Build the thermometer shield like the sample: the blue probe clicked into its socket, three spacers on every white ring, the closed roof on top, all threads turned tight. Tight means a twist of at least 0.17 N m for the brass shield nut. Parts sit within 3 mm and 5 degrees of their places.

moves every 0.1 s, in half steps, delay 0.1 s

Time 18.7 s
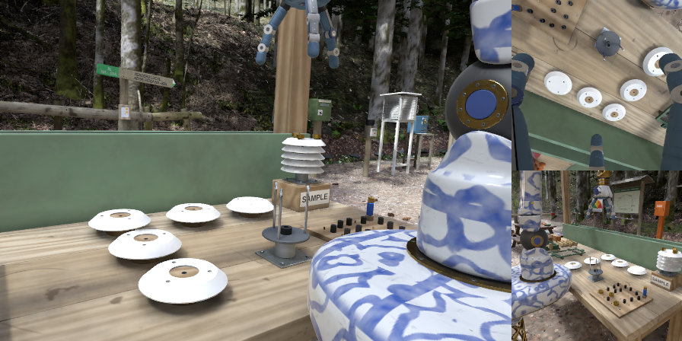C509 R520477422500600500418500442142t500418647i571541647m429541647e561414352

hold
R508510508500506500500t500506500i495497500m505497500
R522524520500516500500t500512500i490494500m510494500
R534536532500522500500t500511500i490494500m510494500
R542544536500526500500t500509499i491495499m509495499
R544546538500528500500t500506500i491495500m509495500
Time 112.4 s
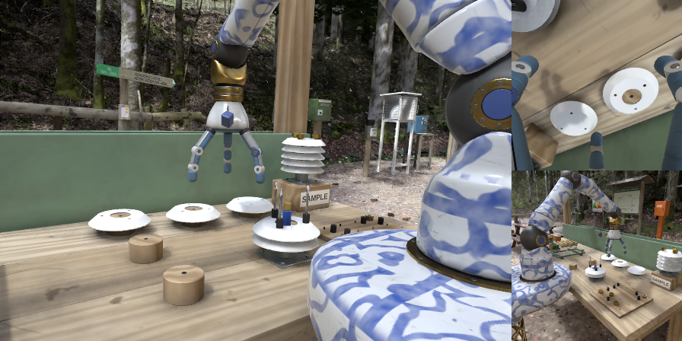C509 R484537443501600499412501547138t500423647i567538646m434538647e522435384

R442556543502524502500
R442554543502524502500
R450546537502520502500
R462536526502514502500
R482520514500508502500
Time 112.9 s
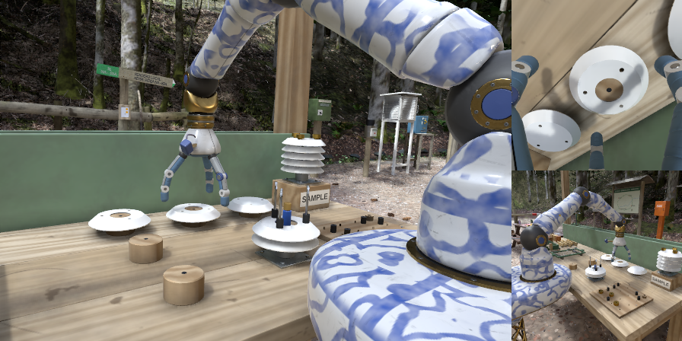C509 R469551454501600500424501565138t500423647i567538646m434538647e510454394

R496506506
hold
hold
R500500500
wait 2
R500518504
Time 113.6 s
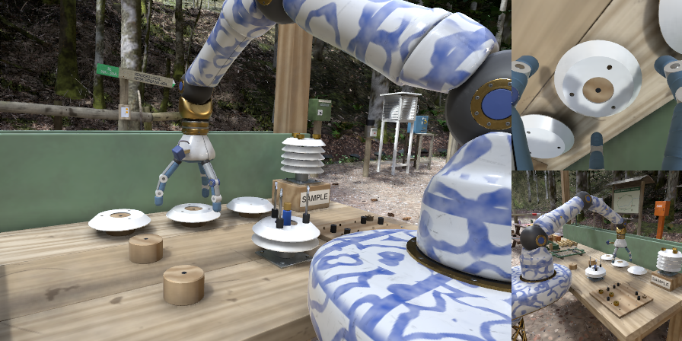C509 R467553456500600499426500567138t500423647i567538646m434538647e509458395

R498538508502498500500
R498544506
R500536502
R502520500
hold
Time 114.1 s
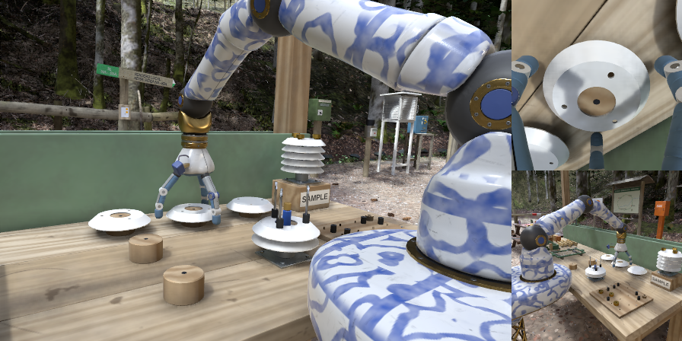C509 R466562457500600500425500567138t500423647i567538646m434538647e507462397

hold
hold
Rt500506500i494497500m505497500
Rt500512500i489494500m510495500
Rt500511500i489494500m510494500
Rt500508500i495498500m509495500
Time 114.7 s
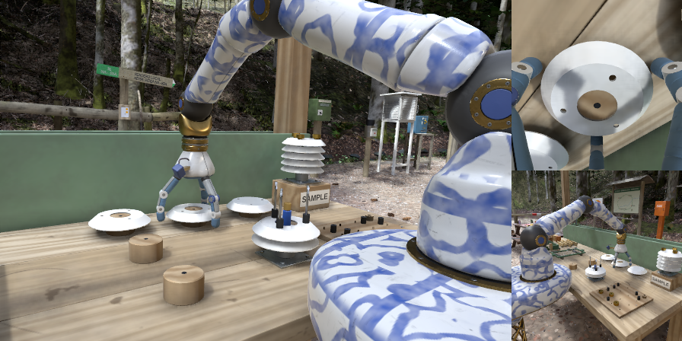C509 R467563457500600500425500567126t500429647i561535647m439535647e507463398

Rt500499500m501500500
Rt500498501i493496501m505497501
Rt500500501i490494501m507496501
Rt500503501i489494501m510494501
R502486498t500507501i492496501
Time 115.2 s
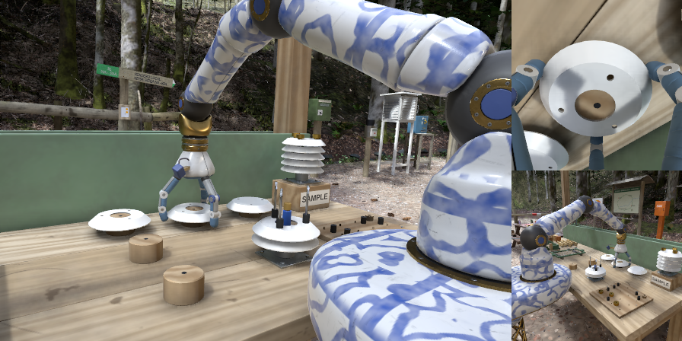C509 R467563457500600500425500567117t500430647i556532646m443533647e507463398

R506462494m508496501
R520440482500498500500i493496501
R540430464500496500500
R553428451498494500500i493495501m507495501
R557430445498494498500
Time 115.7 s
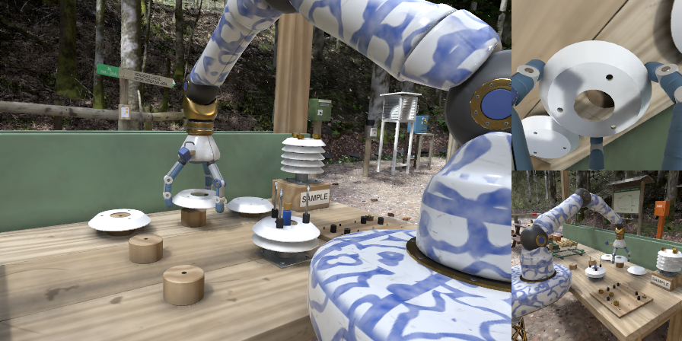C509 R471552453500600501424499566116t500431647i555531646m444532647e511451393

R559432443498494498500
R559432443500494498500e549430441
R563438441500494498500e551436441
R565448439498492498500e557442445
R571462437498492498500
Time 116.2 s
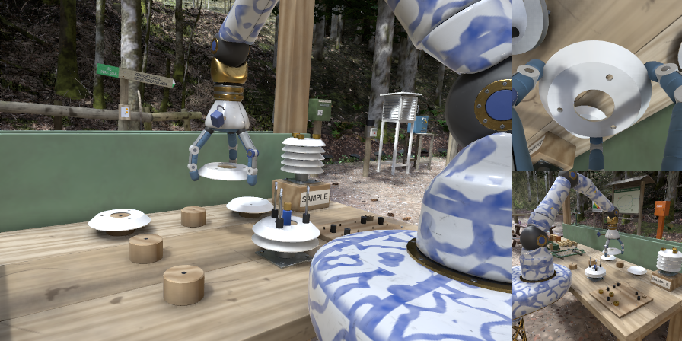C509 R487534437500600501421499561116t500431647i556531647m443532647e525430378

R575480431498494498500t500505501i493495501m507494501
R575492429498494498500
R575498429498494498500
R567500437498496498500
R551500453498496498500
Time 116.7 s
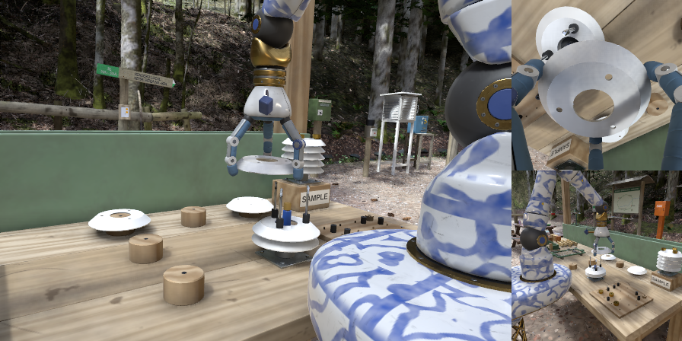C509 R507528419499600501417499556116t500430647i555530647m443531647e544418364

R532500472i494495501m507495501
hold
R502498498
hold
R500500500
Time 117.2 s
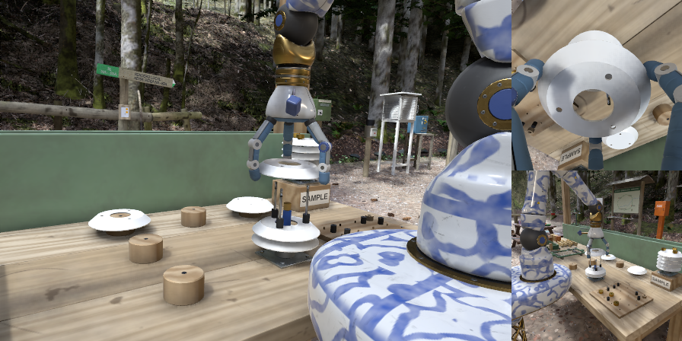C509 R515528412500600500416500554116t500430647i556530647m443531647e551416359

hold
hold
hold
R502520502500498500500
R502540504
R500540502500498500500
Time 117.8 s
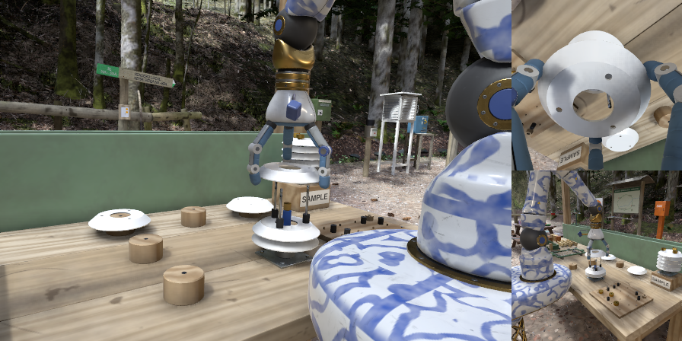C509 R515532412500600500416500554116t500430647i556530647m443531647e549416360

R500530500
R502524500
R500520500
R500512500
R500504500
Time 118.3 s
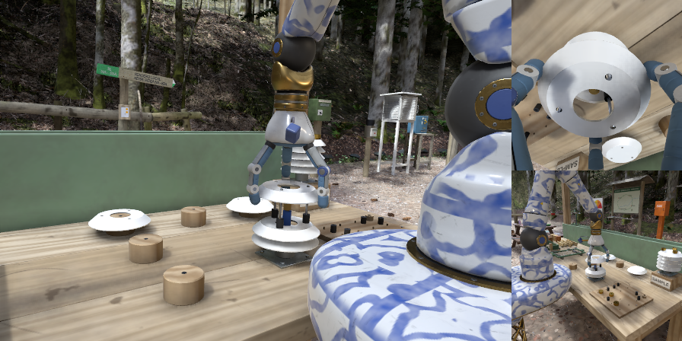C509 R515539412500600500415501553116t500430647i556530647m443531647e544418364

hold
hold
R500522500
R500546500
R500552500
R502546500
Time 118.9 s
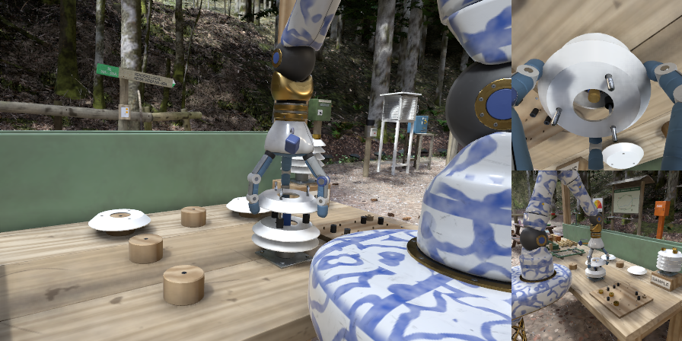C509 R515545412500600500415500553116t500430647i556530647m443531647e541420367

R502526500
R500508500
hold
hold
hold
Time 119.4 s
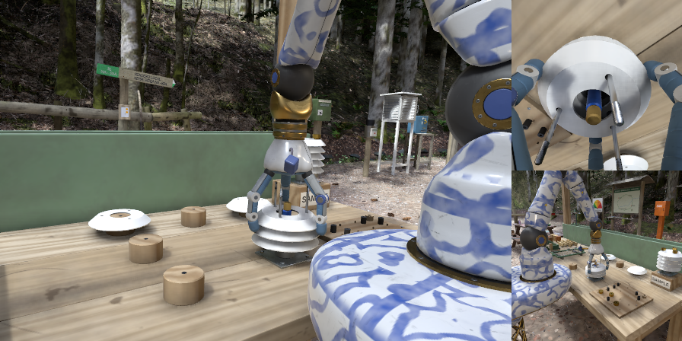C509 R515551412500600500415500553116t500430647i556530647m443531647e537422371

hold
hold
hold
hold
hold
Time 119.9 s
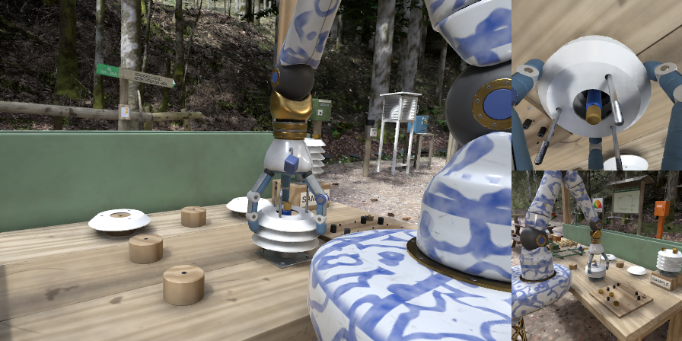C509 R515551412500600500415500553116t500430647i556530647m443531647e537422371

hold
Rt500505500i496496500m505496500
Rt500502500i499499500m502499500
Rt500499500i500501500m499500500
Ri501501500m499501500
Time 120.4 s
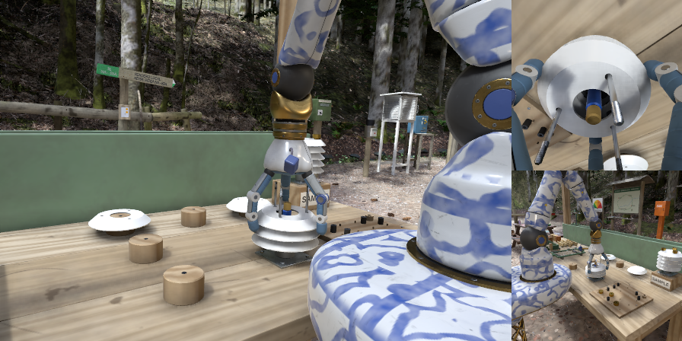C509 R515551412500600500415500553117t500429647i557530646m443531646e537422371

Rt500498500i501501500m498501500
Rt500498500i502501500m498501500
Rt500495500i506504500m494504500
Rt500493500i509506500m492506500
Rt500497500i507506500
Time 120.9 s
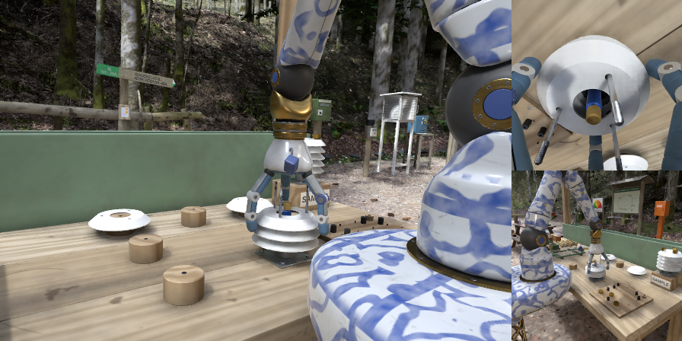C509 R515551412500600500415500553128t500424647i561533647m438534646e537422371

Ri504504500m497503500
hold
Rt500501500
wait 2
R500472500t500503500i497499500m503499500
R500444500t500508500i493496500m508496500
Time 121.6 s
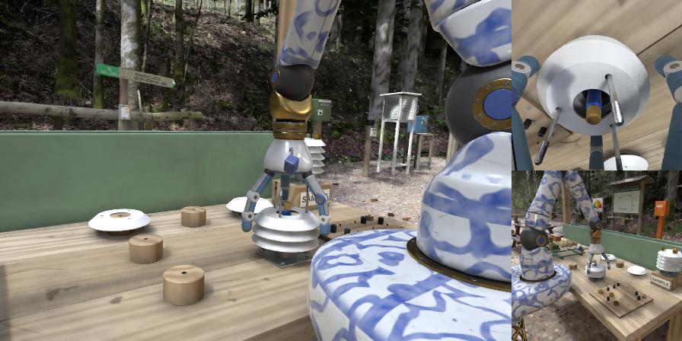C509 R515550412500600500415500553138t500423647i567538647m433538646e537422371

R500426498t500511500i490494500m511494500
R500420500t500509500i490494500m510494500
R502418504500498500500t500507500i490494500m510494500
R508424508500492500500t500505500i490494500m511494500
R524450524500480500500t500505500i490494500m511494500
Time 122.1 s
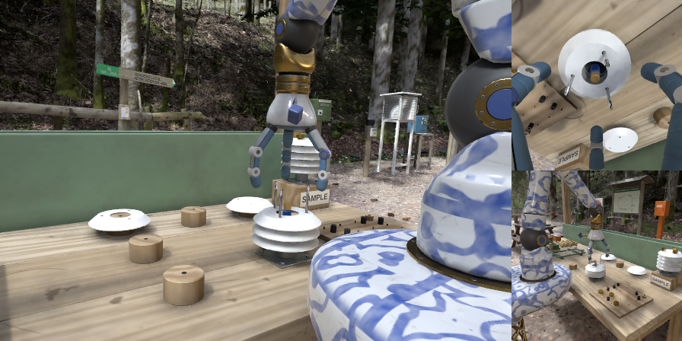C509 R516530413500600501414499552107t500437647i552530647m448530647e549417360

R538478540498470498500t500506500i490494500m511494500
R545496548498464498500t500508500i490494500m510494500
R547506545500462500500t500509500i490494500m510494500
R547508545502462500500t500509500i490494500m510494500
R547506545502462498500t500509500i489494500m510494500
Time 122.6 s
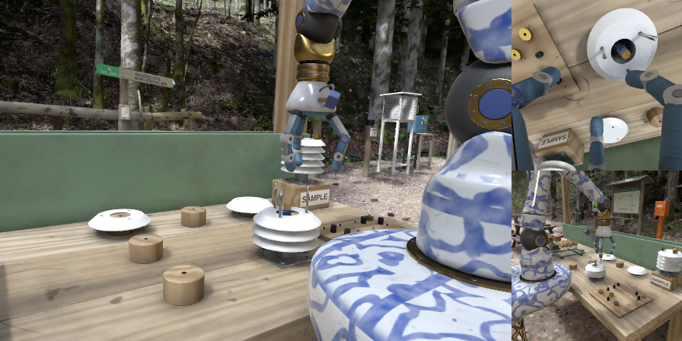C509 R526526424499600500403500523076t500448647i538521647m464521647e552416362

R545508546500462498500t500510500i489494500m510494500
R544510544500462500500t500512500i489494500m510494500
R540518542502462500500t500512500i489494500m510494500
R536530536502462500500t500513500i490494500m509495500e484514534
R528542528500462500500t500513500i495497500m505497500
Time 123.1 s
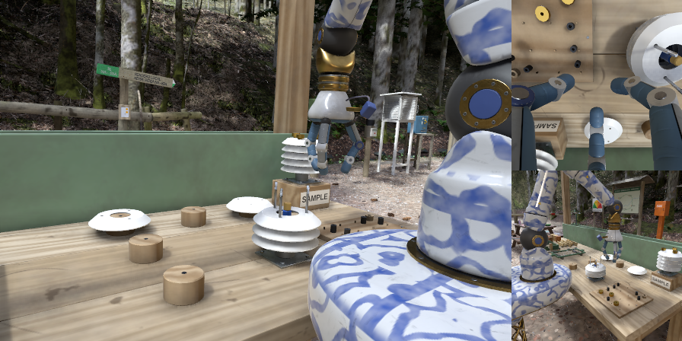C509 R538529435500600500401500487041t500465647i522513647m478512647e550419370

R522552522500462498500t500513500i496498500m504498500
R518558516502462498500t500503499i495497499m504498499
R514560512502462500500t500504498i491495497m509495497
R510562510502462500500t500502499i499499499m501500499
R508560508502464500500t500506499i497499498m503498498
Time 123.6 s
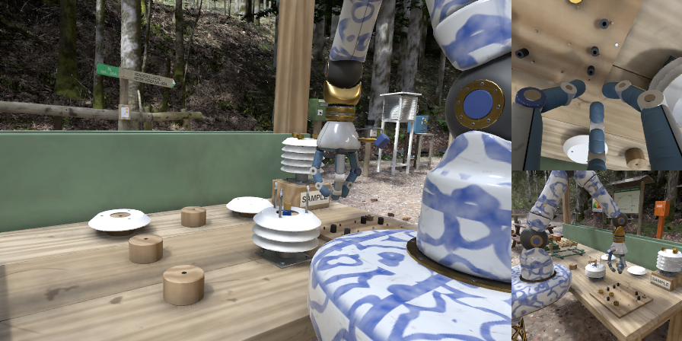C509 R543545441500600500412500453019t500477646i513507645m487508645e547424382

R506552506500468500500t500506499i497498498m503498498
R506542506500474500500t500500501i503502502m497502502
R502522504502486500500t500499500i502501501m498501501
R500506500t500499501i505503502m495503502
Rt500500501
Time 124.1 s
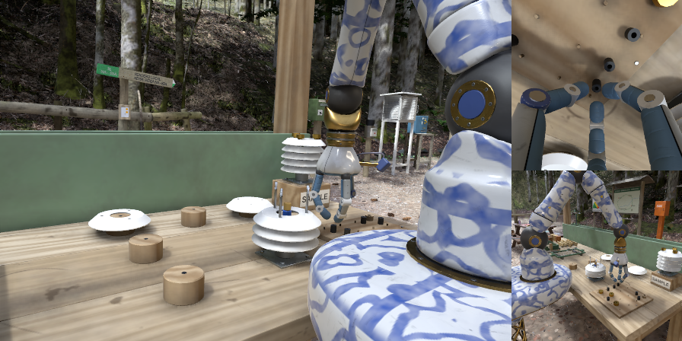C509 R545556442500600500425500434018t500481646i514508646m486508646e547430392

Rm498501501
hold
hold
R500512502
R500526504
R500528502
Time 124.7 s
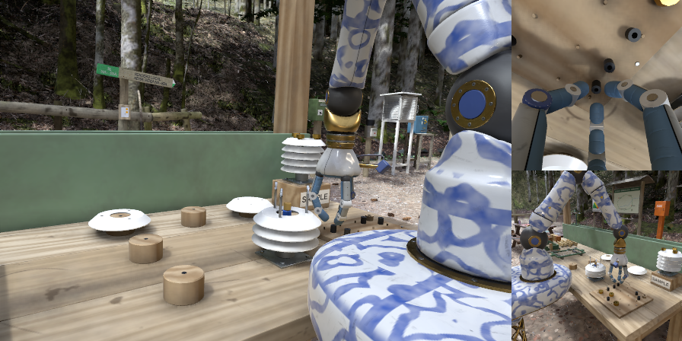C509 R545557442500600500425500434022t500481647i516509646m483510647e547430392

R502522500
R502512498
R500504500
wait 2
Rt500506500i496498500m504497500
hold
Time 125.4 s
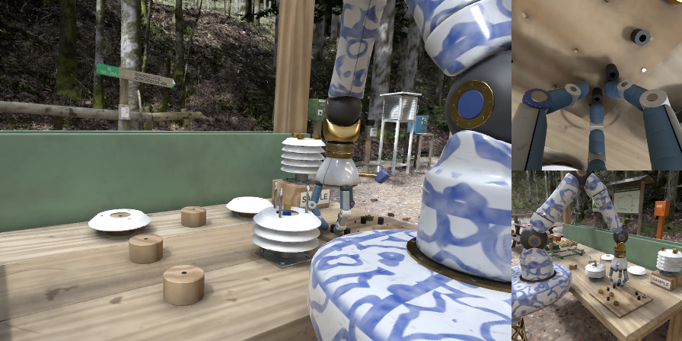C509 R545562442500600500425500434022t500481647i516509646m483510647e546433396

Rt500506500i496497500m505497500
Rt500506500i496497500m505498500
Rt500506500i496497500m505498500
Rt500501499i499499499m502499499
Rt500505496i492496495m508495495
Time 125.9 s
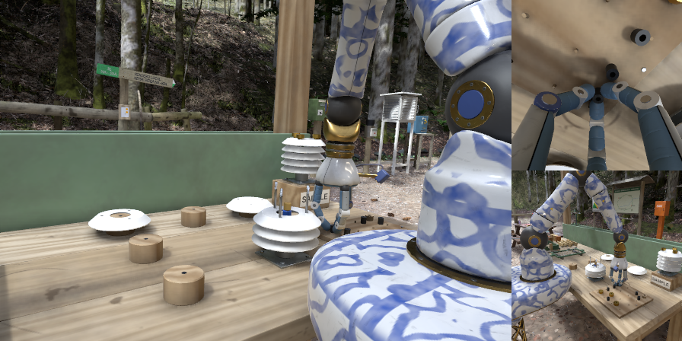C509 R545561442500600500425500434010t500489648i512507647m488507648e546432396

Rt500510494i486493491m513492491
Rt500513493i483491490m516490490
Rm516491490
R500484500
R498458500i485491491
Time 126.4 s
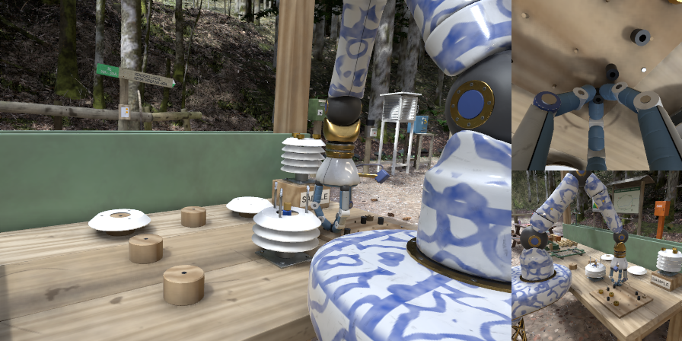C509 R545561442500600500425500434007t500490646i511506646m489505646e546432396

R486434490500508500500m516492490
R466422476500520500500
R448420465498530500500
R438426459498536500500
R434430457498538500500
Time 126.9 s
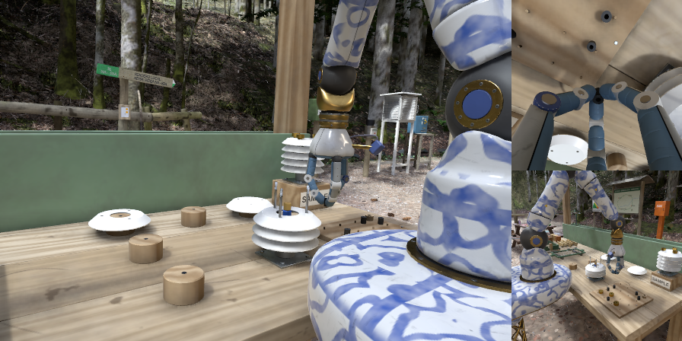C509 R538544438500600500416500445007t500490646i511506646m490505646e546424381

R433432455500538502500
R429444453500538502500
R423460449498538500500
R429476455498532500500
R444488463498524500500
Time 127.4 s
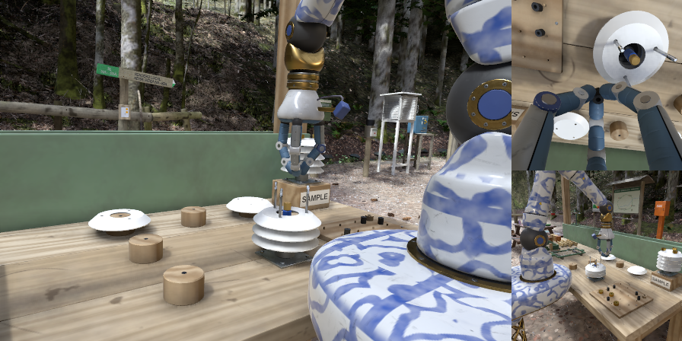C509 R519528425500600501402500478007t500490646i511506646m490505646e547418365

R464496474498516502500
hold
R498500498
hold
hold
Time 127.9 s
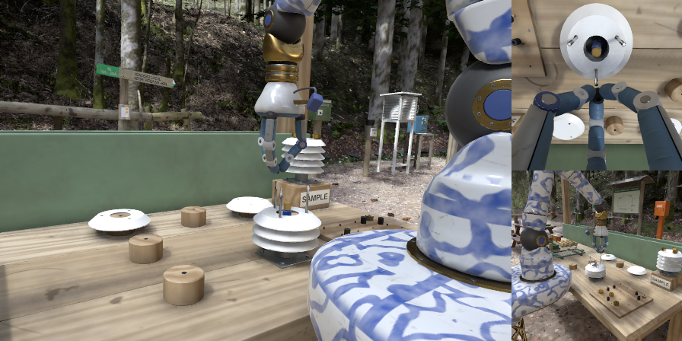C509 R511527419500600500400500490007t500490646i511506646m490505646e547418363

hold
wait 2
R502508502
R504516502m516493491
R504518500
R502514500
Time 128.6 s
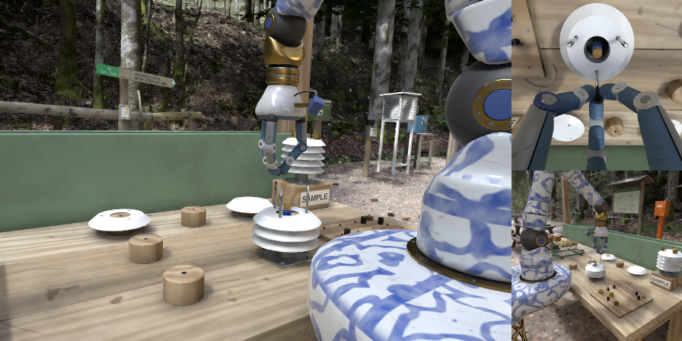C509 R511528419500600500400500490007t500490646i511506646m490505646e546418364

R500512500
R500510500500502500500
R500506500
hold
hold
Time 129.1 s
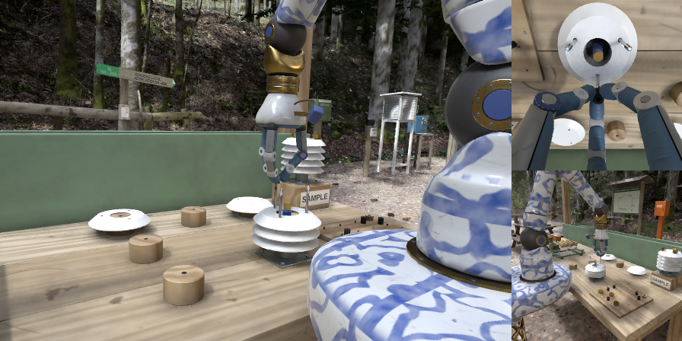C509 R511532419500600500400500491007t500490646i511506646m490506646e544419365

R500524500
R500550500
R500556500e464516522
R500548500
R500528500i484491490
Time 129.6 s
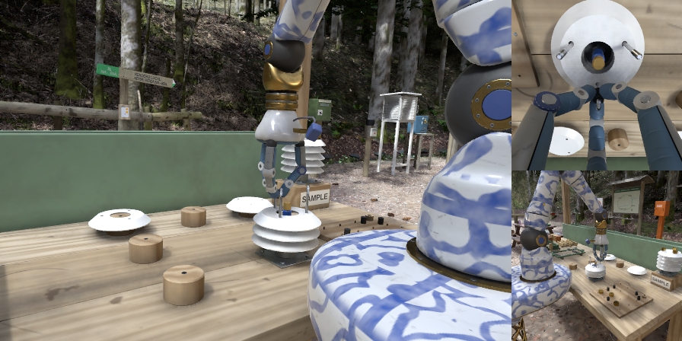C509 R511540419500600499400500491007t500490646i511506646m490506646e540421369

hold
hold
hold
Rt500509496i487494493m512494493
Rt500503499i496498498m504498498
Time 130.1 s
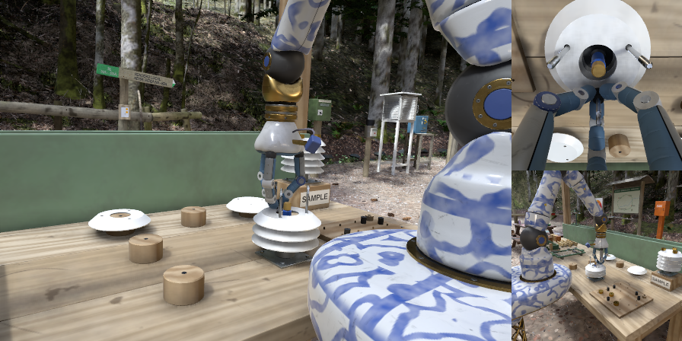C509 R511544419500600500400500491007t500490646i511506646m490506646e537422370

Rt500499500i501500500m499500500
Rt500499500i501500500m499501500
Rt500498500i501501500m499501500
Rt500498500i502501500m498501500
Rt500494500i505503500m496503500
Rt500494500
Ri502501500
hold
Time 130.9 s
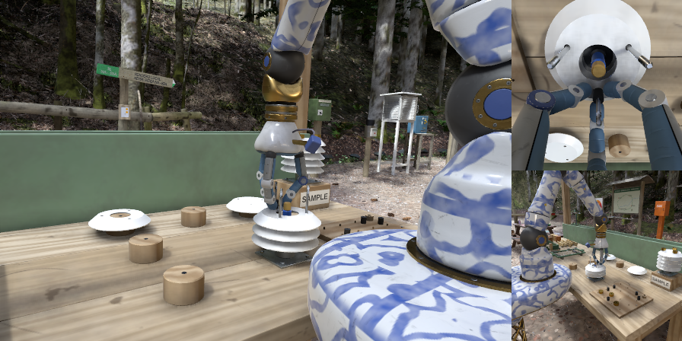C509 R511544419500600500400500491019t500483647i516509646m485509646e537422370

R500496500t500499500m499500500
R500474500
R500448500
R504424502500498500500
R510416506
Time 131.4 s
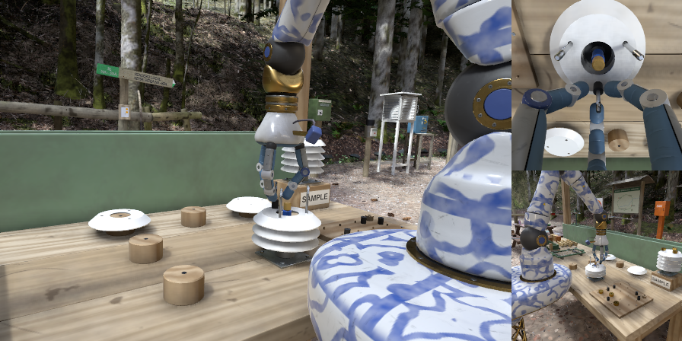C509 R511538420500600500400500491022t500481647i516509646m484509647e541420368

R538446524500492498500
R568488543500486498500
R579516553500484500500
R581530551500484500500
R581538549500482498500
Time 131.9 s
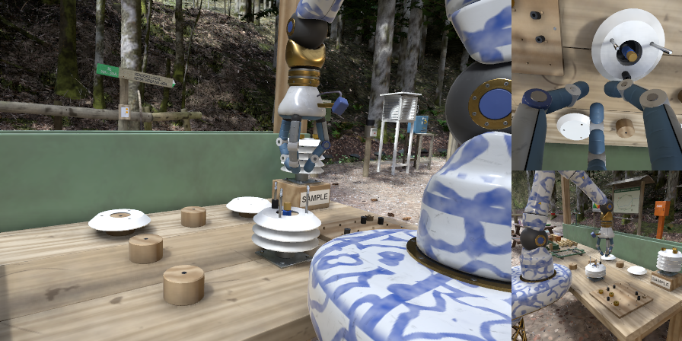C509 R524528428499600500402499482022t500481647i516509646m484509647e548418366

R581542549500482498500
R581542549502484500500
R579540549502484500500
R579540551502482498500
R579542549500482498500e511530560
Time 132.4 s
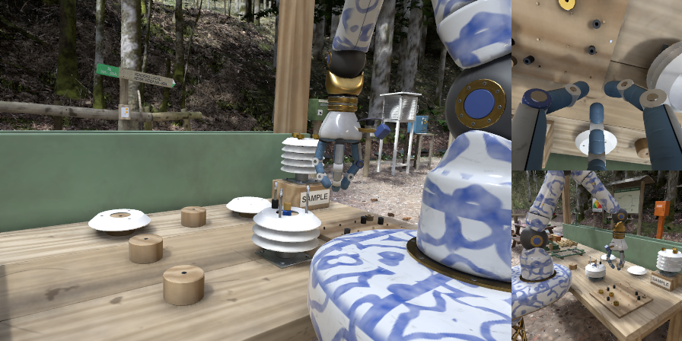C509 R546539441499600500406499466022t500481647i516509646m484509647e548423381

R579542549500484500500e515532560
R579540549502484500500
R579540549502482500500
R575538545502484498500
R558530535502488498500
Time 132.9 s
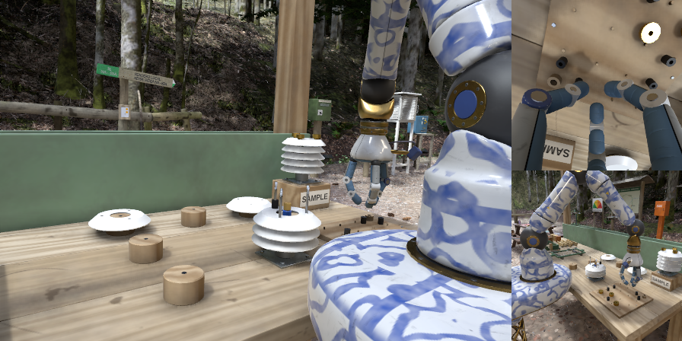C509 R567551455499600499413499451022t500481647i516509646m484509647e555432398

R540520524502492500500
R520510512502496500500
hold
hold
hold
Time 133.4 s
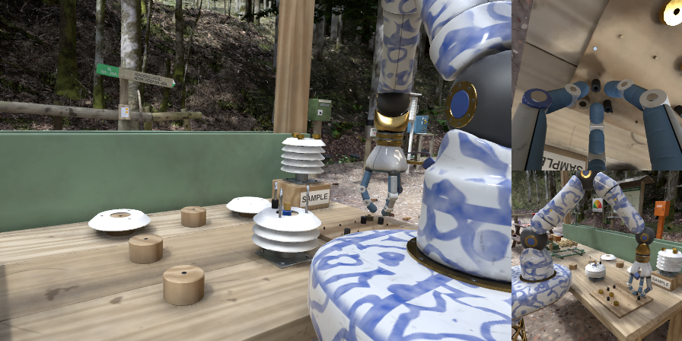C509 R577556460500600500416500445022t500481647i516509646m484509647e560437404

hold
R502512502
R502526504
R502528502
R500522500
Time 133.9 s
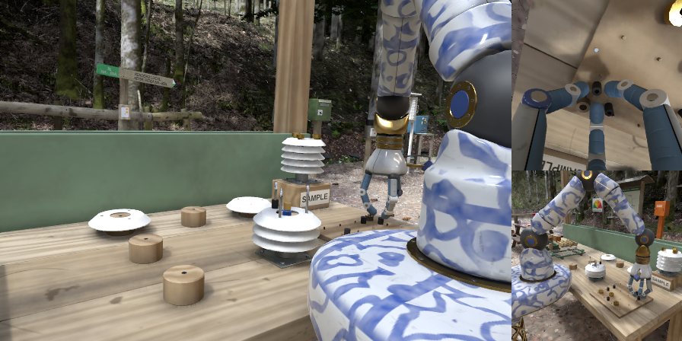C509 R577558461500600500416500445022t500481647i516509646m484509647e560439406

R500512500
hold
hold
hold
Rt500505500i496498500m504498500
hold
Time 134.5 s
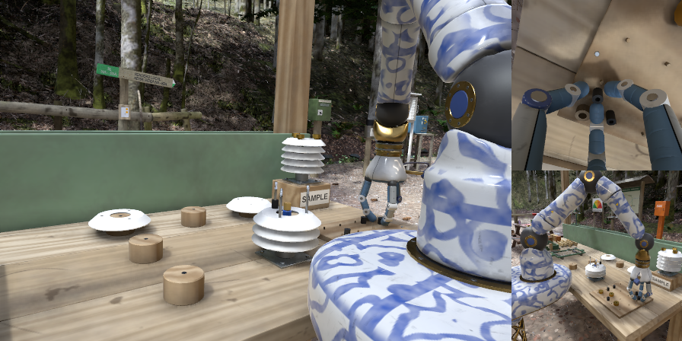C509 R577561461500600500416500445022t500481647i516509646m484509647e560440407

Rt500505500i496498500m504498500
Rt500505500i496498500m504497500
Rt500505500i496498500m504497500
Rt500505500i496498500m505497500
Rt500503498i496498497m505498497
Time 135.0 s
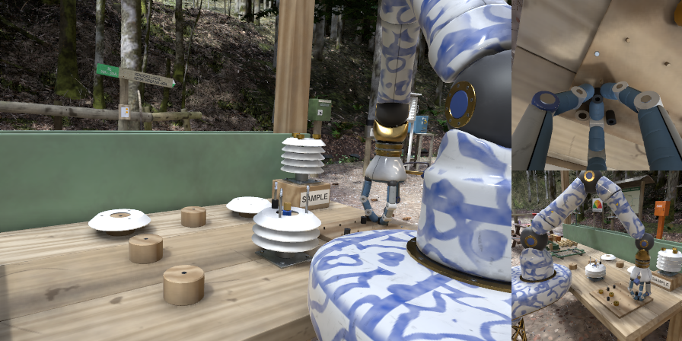C509 R577561461500600500416500445010t500488647i512507647m488507647e560440407

Rt500507495i490494493m511494493
Rt500512492i484491489m516491488
hold
R500486500
R498462500
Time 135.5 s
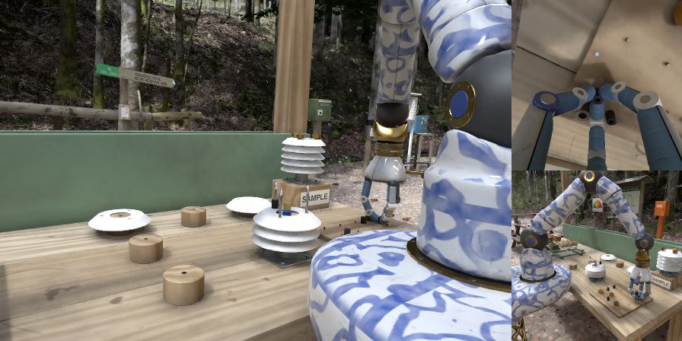C509 R577561461500600500416500445007t500490646i510505646m490506646e560440407

R486446488500502500500
R464442468500508500500
R445446453500512500500e465456440
R435454443498514500500
R431460439498516500500
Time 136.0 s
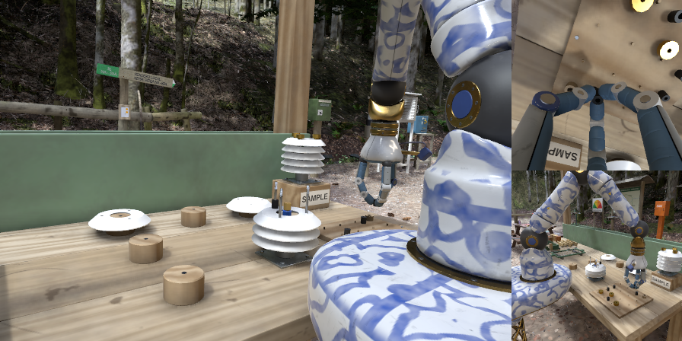C509 R570549455500600501414500450007t500490646i510505645m490506646e556431396

R431462439498516500500
R429464439498514500500
R429464439498514500500
R429464439498516500500
R429462437498516502500i484493491m515490490
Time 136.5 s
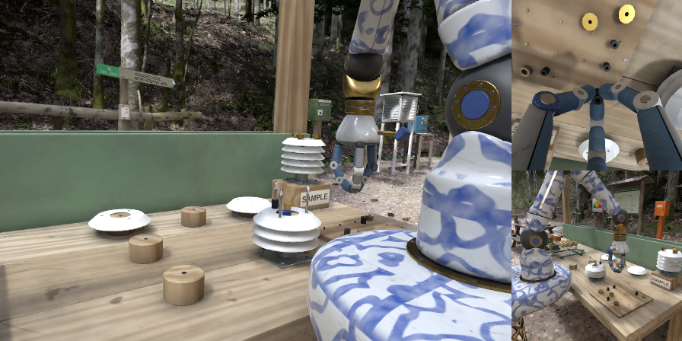C509 R551538438501600500407501463007t500490646i510505645m490506646e551421377

R429464439500516502500
R429464439498516500500
R427470437498514500500
R425480437498514502500
R425486435498516502500
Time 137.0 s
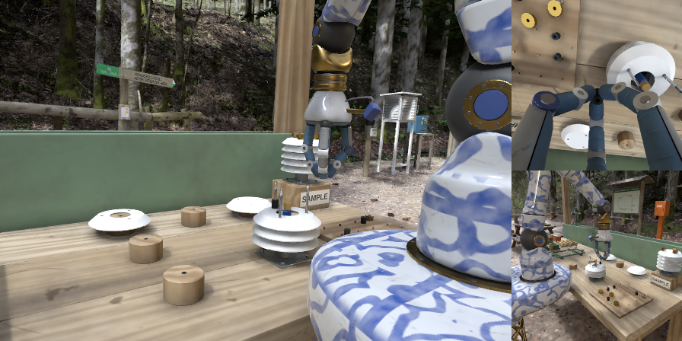C509 R532529421501600501403501477007t500490646i510506645m489506646e554416361

R425492435498516502500
R435496443498514500500
R452498459498510500500
R470498476
R488498490500502502500
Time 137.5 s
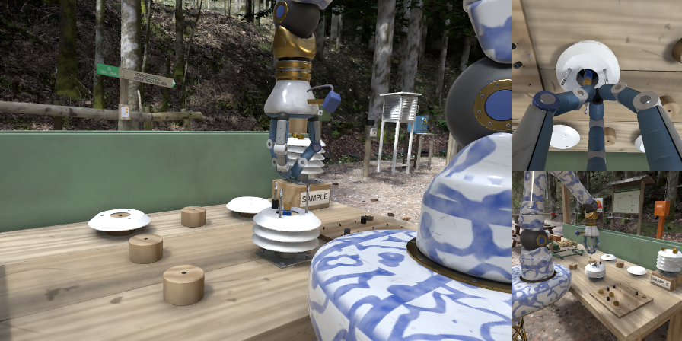C509 R514527405501600500401501490007t500490646i510506645m489506646e555415355

R498500498
hold
hold
hold
Rm516492491
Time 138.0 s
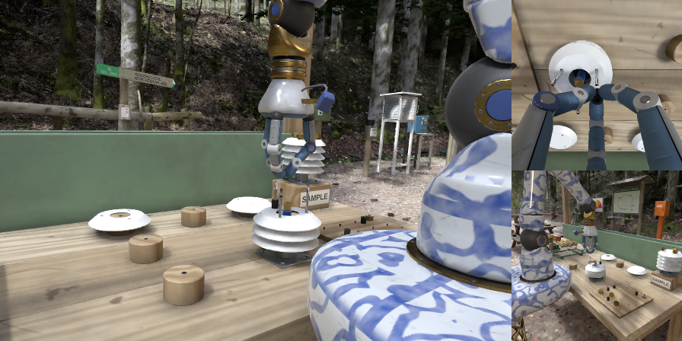C509 R512527404500600500400500491007t500490646i510506645m489506646e555415355

hold
hold
R502508500
R502518500i485494492m516490490
R502518500
